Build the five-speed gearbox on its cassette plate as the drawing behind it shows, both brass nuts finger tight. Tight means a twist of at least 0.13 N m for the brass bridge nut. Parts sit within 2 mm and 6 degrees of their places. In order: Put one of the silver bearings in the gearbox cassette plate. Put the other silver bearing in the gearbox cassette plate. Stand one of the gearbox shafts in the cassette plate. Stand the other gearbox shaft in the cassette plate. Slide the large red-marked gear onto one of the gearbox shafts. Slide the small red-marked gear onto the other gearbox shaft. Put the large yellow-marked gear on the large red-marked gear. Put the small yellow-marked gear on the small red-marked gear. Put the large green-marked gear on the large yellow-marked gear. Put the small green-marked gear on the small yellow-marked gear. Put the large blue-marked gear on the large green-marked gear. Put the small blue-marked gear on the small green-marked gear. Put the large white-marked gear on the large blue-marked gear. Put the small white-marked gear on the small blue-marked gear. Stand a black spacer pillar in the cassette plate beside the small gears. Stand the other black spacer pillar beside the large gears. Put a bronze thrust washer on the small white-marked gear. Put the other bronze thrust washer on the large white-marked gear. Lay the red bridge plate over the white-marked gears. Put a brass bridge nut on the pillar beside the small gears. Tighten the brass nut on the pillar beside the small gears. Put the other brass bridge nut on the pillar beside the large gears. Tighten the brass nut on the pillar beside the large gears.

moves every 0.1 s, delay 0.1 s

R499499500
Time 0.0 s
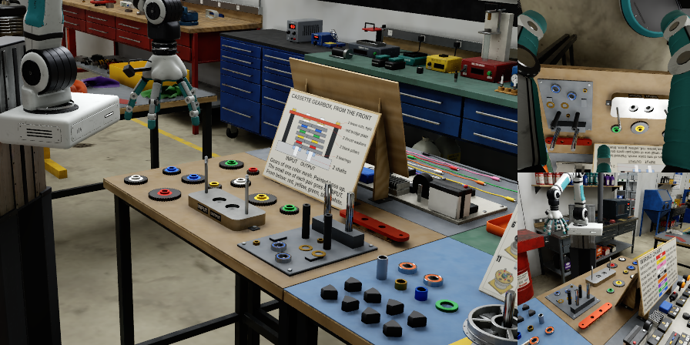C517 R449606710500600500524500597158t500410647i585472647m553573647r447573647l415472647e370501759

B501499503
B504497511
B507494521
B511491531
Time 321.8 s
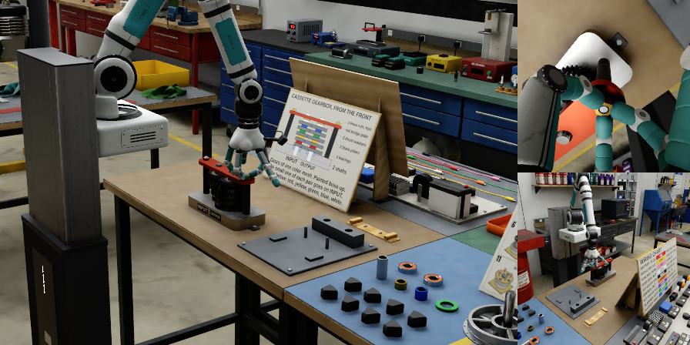C517 R497665770500600500410500457013t500487632i613463629m510511633r491513633l388464629e452512759

R499498499500495500500r500501500
R500499499500492500500t500499499m500500499
R500499499500486500500t500499499i499500501m501500499r500501499
R499499499500471500500t500497499m502502499r498503499
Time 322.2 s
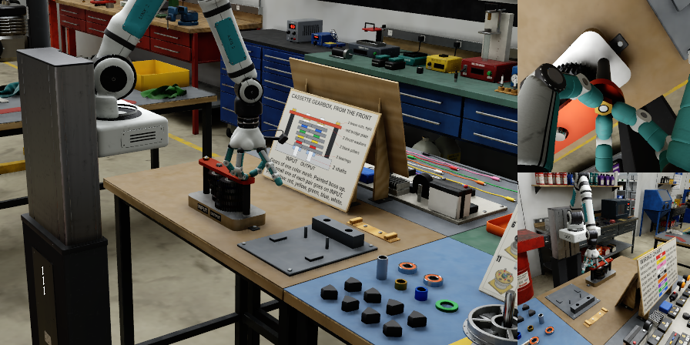C517 R497665770500600500415500447016t500485632i612463630m510512633r490514633l388464629e451512759

R499499499500457500500t500493500i500500501m504506499r496506499
R499500499500451500500t500494501i501500499m503506500r496504500l499500500
R499500499500449500500r498502500
R499499499500449500500
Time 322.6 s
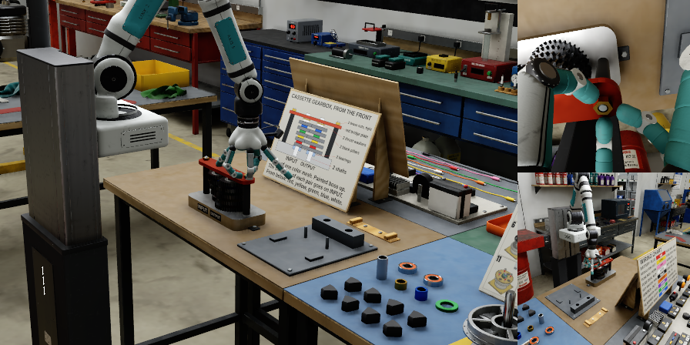C517 R497665770500600500464499407028t500478632i611464631m514517632r487519632l387464629e451512759

R500499499501449500500i503499497m500501500l501500500
R500499499501449500500
R499500499500449500500l499499499
R499499499500449500500l498499498
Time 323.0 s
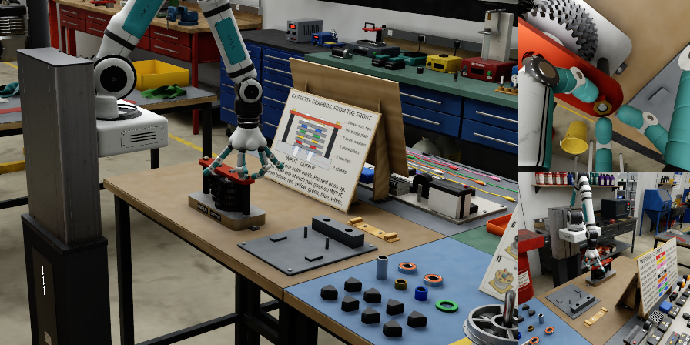C517 R497664770500600500540500408029t500478633i611464631m514518633r487519632l390464632e451512759

R499499500500450500500
R499499499500450500500
R499500499500449500500
R500500499500449500500
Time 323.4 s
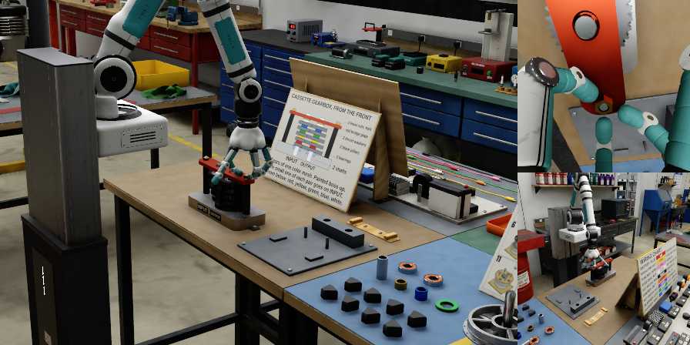C517 R497664770500600500592500462029t500478633i612463630m514518633r487519632l388463630e451511759

R500499499500449500500
R499499499500449500500
R499499499500449500500
R499499499500449500500
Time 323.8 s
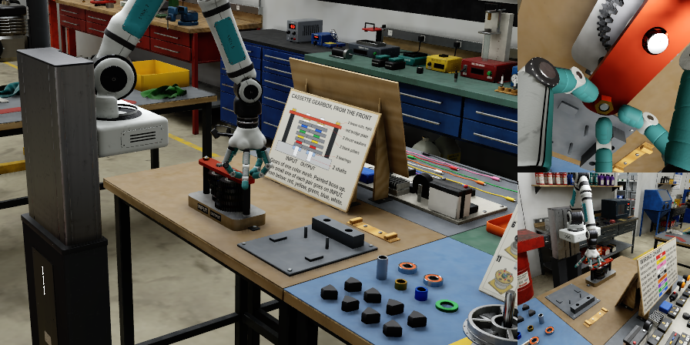C517 R497665770500600500593500538029t500478633i612463630m514518633r487519632l387463629e451511759

R500499499500449500500
R499500499500450500500
R499500500500450500500
R499499500500449500500
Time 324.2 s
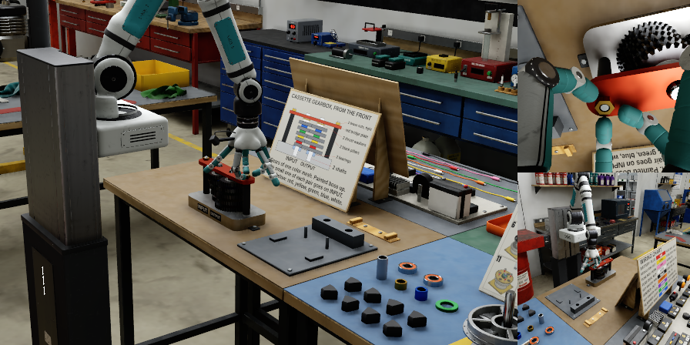C517 R497665770500600500540500592029t500478633i612463630m514518633r487519632l387463629e451511759

R500499499500449500500
R500499499500449500500
R499499499500449500500
R499499499500449500500
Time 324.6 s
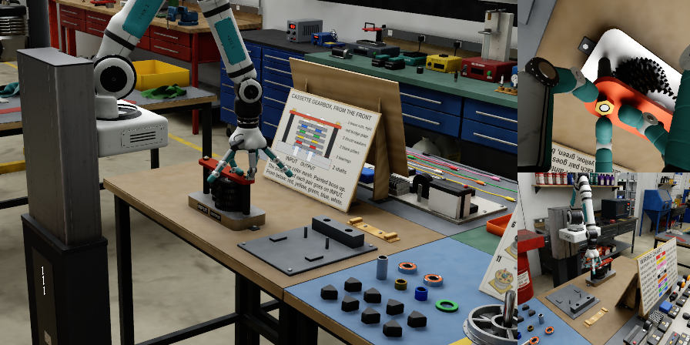C517 R497664770500600500464500593029t500478633i612463630m514518633r487519632l387463629e451512759

R499500499500449500500
R500500499500449500500
R500499499500449500500
R499499499500450500500
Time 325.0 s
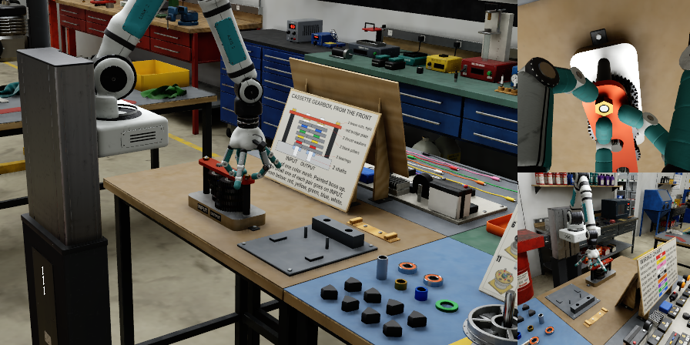C517 R497665770500600500409500541029t500478633i612463630m514518633r487519632l387463629e451512759

R499499499500463500500
R499499499501483500500
hold
hold
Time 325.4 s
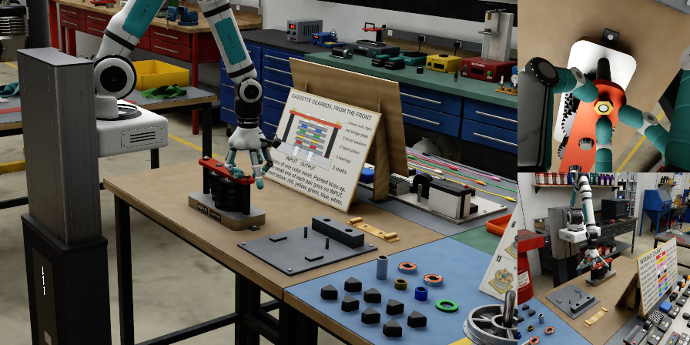C517 R497664770500600500400500499029t500478633i612463630m514518633r487519632l387463629e451512759

Ri501500499
R500500499500502500500t500504500m498497500r502497500
R500500499500503500500t500505500m497496500r502496500
R499499500500503500500t500505500m497496500r502496500
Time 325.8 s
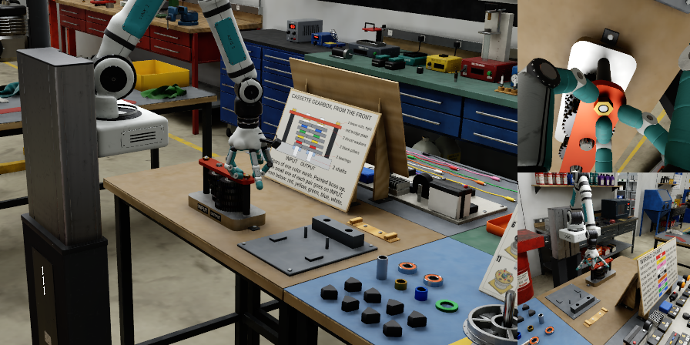C517 R497665770499600500400499501026t500480633i611464631m513517633r487518632l387463629e451512759

R499499500500502500500t500505500m497496500r503496500
R499499499500502500500t500505500m497496500r503496500
R500499499500503500500t500501500m497496500r503496500
Rt500499499m499500499r503496500
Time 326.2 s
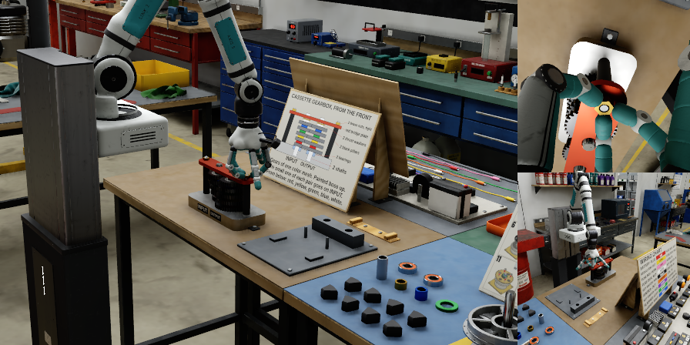C517 R497664770499600500400499504015t500485633i611464631m510513633r490513633l387463629e451512759

R499500499t500504497m498497497r502498498
Rt500512491i499500501m494491492r505493492l504501503
Rt500515489i496501504m492489490r507491490l506502505
Ri506498494m493490491l499500498
Ri505498494m493489491l498499497
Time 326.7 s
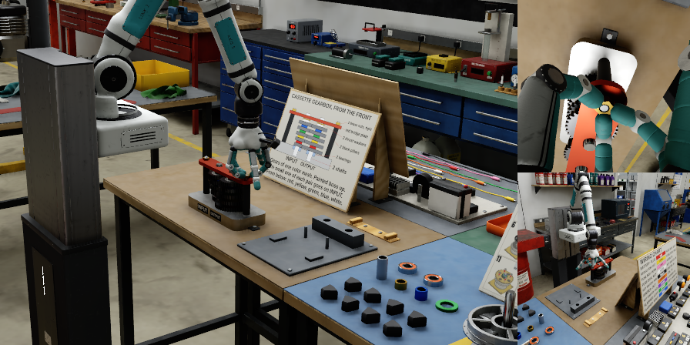C517 R497664770499600500400499505013t500486632i609464633m509512632r491512632l391464632e451512759

Rt500513490
Ri502500498
Ri499501501
Ri498501502
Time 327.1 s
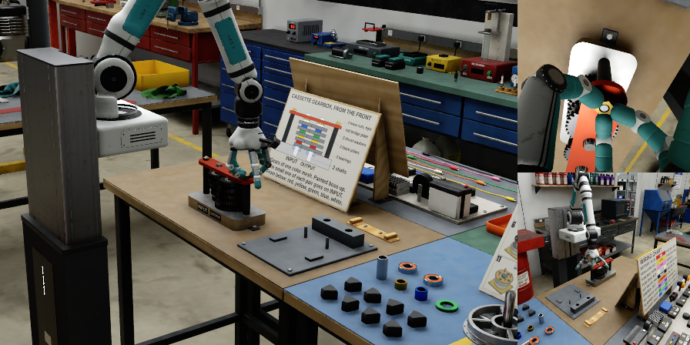C517 R497664770500600500400500505013t500486632i614463628m509512632r491512632l390464630e451512759

hold
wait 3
R499500499500522500500
R499500499500544500500
R499500499500551500500
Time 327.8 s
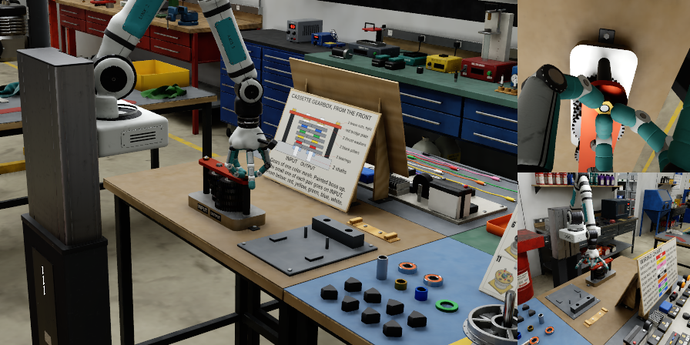C517 R497664770500600500404500528013t500486632i612464629m509512632r492512632l390464630e451512759

R499500499500551500500
R499500499500552500500
R499500499500552500500
R499500499500552500500
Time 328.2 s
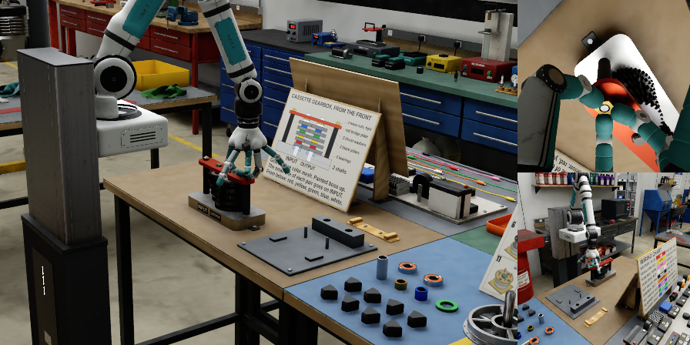C517 R497664770500600500452500588013t500486632i612464629m509512632r492512632l390464630e451512759

R499500499500552500500
R499500500500552500500
R500500500500552500500
R500500500500551500500
